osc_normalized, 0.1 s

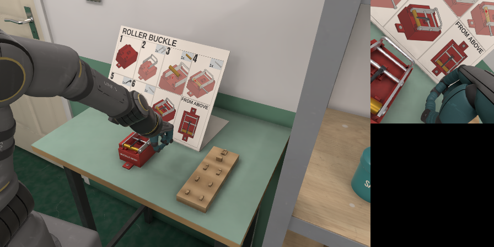R 441 -137 49, 0 0 -100, 94 -34 0, 0, tips 14 34 90, 16 42 92, 6 38 52. Base. Camera -126 -399 573, 77 27 -58, 33 -95 0

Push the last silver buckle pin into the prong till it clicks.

[0.000, 0.000, 0.000, 0.000, 0.000, 0.000, 1.00, 0.000, 0.000, 0.000, 0.000, 0.000, 0.000, -0.001, 0.000, 0.011, 0.000, 0.000, 0.000]
